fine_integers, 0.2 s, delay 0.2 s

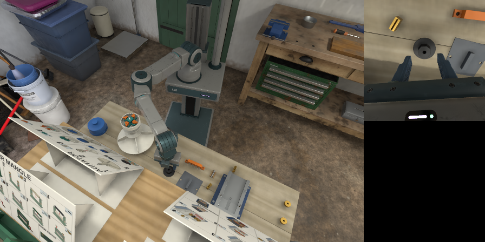R 689 42 67, 1 0 -100, 1 100 0, 50. Camera 1052 181 956, -57 -13 -81, -24 97 2
68890,4235,6689,84,31352,-26,5012

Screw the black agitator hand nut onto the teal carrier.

69006,4212,2908,930,31428,127,5012
